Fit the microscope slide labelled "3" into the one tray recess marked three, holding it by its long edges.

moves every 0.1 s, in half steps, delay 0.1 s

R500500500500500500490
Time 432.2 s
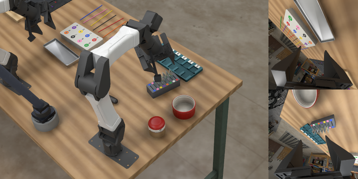C547 R501798547527590535405531493075 L377808634549578540413544522075

R499496506504510500500
R499490515511524501481
R499492524520548505500
R495498533528568507490
R493512537535584510500
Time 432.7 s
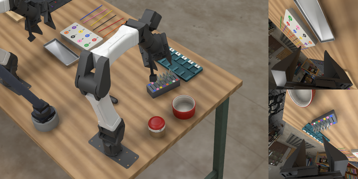C547 R501797549531588536405529512047 L377808634549578540413544522075

R492524539541594511490
R493534532540596513500
R495540524539592512500
R497536516533580510500
R498534513529568510500
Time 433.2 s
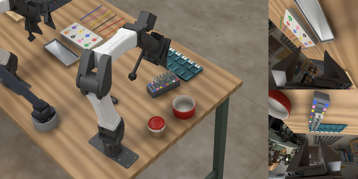C547 R500802556549581534434509574036 L377808634549578540413544522075

R498530508522552506500
R500526504515536505500
R500520500508522502500
R500514500504510502500
R500508500
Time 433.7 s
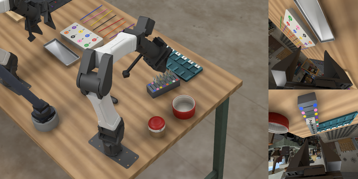C547 R500807557556578528460495592036 L377808634549578540413544522075

hold
R499504502500500500497
R497510501500502500496
R494522504
R494530504
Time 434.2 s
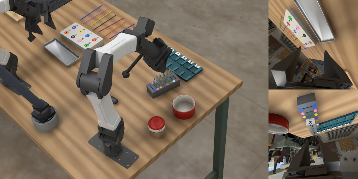C547 R500808557556578528461495592032 L377808634549578540413544522075

R495536502500500500500
R497534501
R498532499
R498526499
R498520499
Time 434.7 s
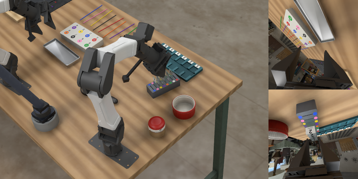C547 R499815557556578528461495592032 L377808634549578540413544522075

hold
hold
R500506500498500499497
R500506500498500499496
hold
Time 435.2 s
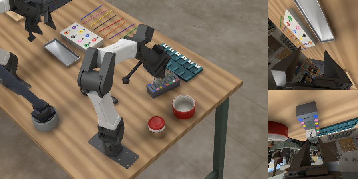C547 R499816557556578528461495592028 L377808634549578540413544522075

R498504499500500500497
hold
R498504499500500500497
hold
hold
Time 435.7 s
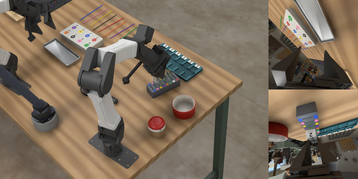C547 R499816557556578528461495592024 L377808634549578540413544522075

hold
hold
hold
hold
hold
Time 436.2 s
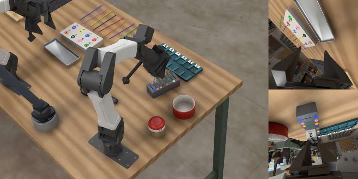C547 R499816557556578528461495592024 L377808634549578540413544522075

hold
hold
hold
hold
R500480500
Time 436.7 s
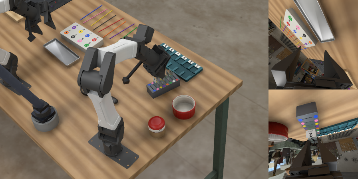C547 R499816557556578528461495592024 L377808634549578540413544522075

R502458501501500498500
R499436502
R499422502
R499404502503500499500
R501394507504500497500
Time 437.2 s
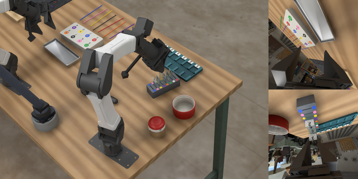C547 R499806557556578528461495592024 L377808634549578540413544522075

R514410531512494495500
R531440560518490491500
R543484585513484495500
R553518597504482502500
R553544592491480514500
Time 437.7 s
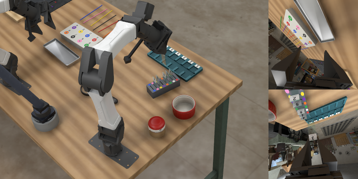C547 R504793568557573538455489589024 L377808634549578540413544522075

R547556581480482523500
R537560571474484530500
R527558560473486532500
R517554544472488531500
R514548531473490529500
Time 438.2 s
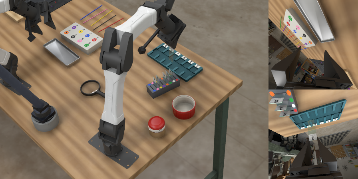C547 R512803584538587532446493584024 L377808634549578540413544522075

R512538521477492524500
R508530515481494520500
R505524512487496514500
R504520511491498509500
R504516506
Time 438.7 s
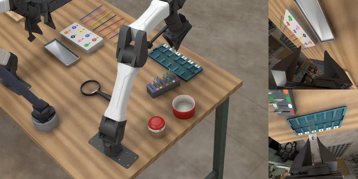C547 R514810588523595519443497582024 L377808634549578540413544522075

hold
hold
hold
R504512502498502499496
R504522502498504499509
R506522501498506499500
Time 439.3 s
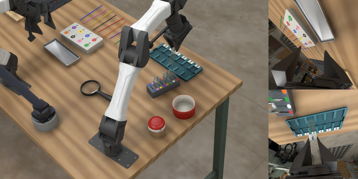C547 R514812589522596518443498582024 L377808634549578540413544522075

R504522500
hold
hold
hold
R502518496496498503500
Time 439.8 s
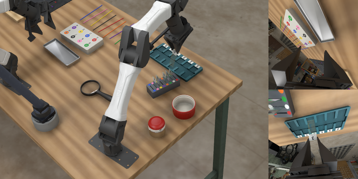C547 R514814589523596517444498583025 L377808634549578540413544522075

R504528497497498505500
R506530501
R513522506499498502500
R516518508
R519522511
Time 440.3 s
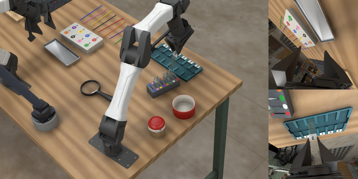C547 R515817590521596517443498582025 L377808634549578540413544522075

R524528514
R527536518
R525544517499500502509
R522548515500500500500
R514540511503500499500
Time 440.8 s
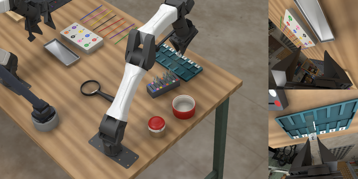C547 R520823593520597517443498582025 L377808634549578540413544522075

R506540505500500500500
R499548497
R500544496
R503540495
R498532495
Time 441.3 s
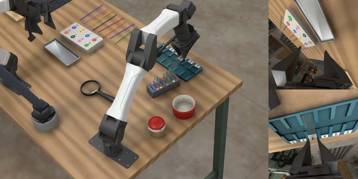C547 R521829595521596519443497582025 L377808634549578540413544522075

R498522495
hold
hold
R498514495496500503510
R498514495496500503507
hold
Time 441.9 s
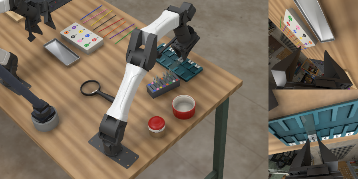C547 R521831595521596519443496582035 L377808634549578540413544522075

hold
R498502495496500498500
R496484498498500495500
R497462496502500492500
R495436497508500488500
R490412497511502486521
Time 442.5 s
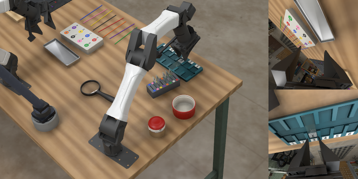C547 R521829595523596518443498582032 L377808634549578540413544522075

R487396496515502483500
R484396492515502483540
R479412488511500486523
R482434487508500488500
R486454487506500492500
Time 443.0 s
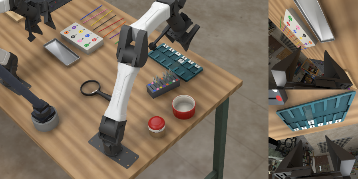C547 R518810594534590527443496582075 L377808634549578540413544522075

R490470488
hold
hold
R498494499501502498500
hold
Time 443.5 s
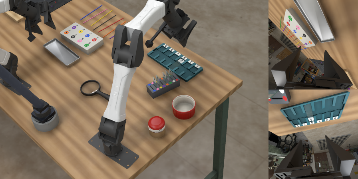C547 R517805592536589529443496582075 L377808634549578540413544522075

hold
hold
hold
hold
hold
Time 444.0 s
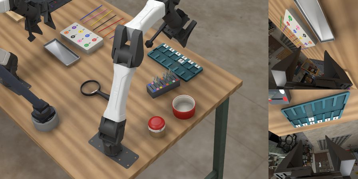C547 R517805592536589529444497583075 L377808634549578540413544522075

hold
hold
hold
hold
hold
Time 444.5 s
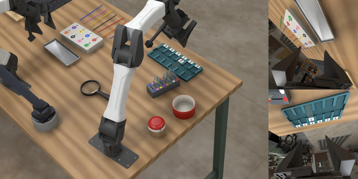C547 R517805592536589529444497583075 L377808634549578540413544522075

done
